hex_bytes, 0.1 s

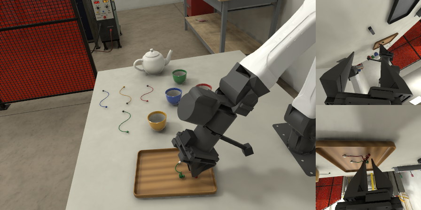R 42 481 353, -54 83 -14, 27 2 -96, 17. L 209 403 91, -36 63 69, -81 -57 10, 75. Camera 510, -6 59 80, 99 11 0

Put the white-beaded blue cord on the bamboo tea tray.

7947747528487F086EC5F800800800800800800000
